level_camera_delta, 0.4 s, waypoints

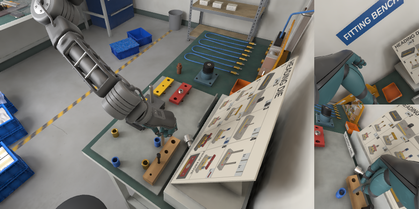R 2 518 345, -1 100 0, 98 1 19, 4, tips 15 37 124, 24 55 125, 7 57 125, -10 42 56. L 320 161 683, 0 100 0, -83 0 56, 96, tips 15 12 123, 21 -106 124, 4 -106 125, -13 -107 122. Camera 658, -2 74 67, 100 3 0

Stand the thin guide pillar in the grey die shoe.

R449499577501501497496t501515494i498491496m499491496r500500500 L500500500
